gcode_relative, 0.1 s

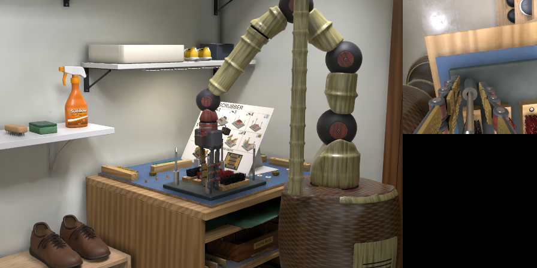R 250 363 73, -1 -1 -100, 95 31 -2, 32. Base. Camera -1406 1107 541, 91 -39 -17, -40 -92 1

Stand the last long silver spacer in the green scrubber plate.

G91 G1 X0.1 Y0.2 Z23.3
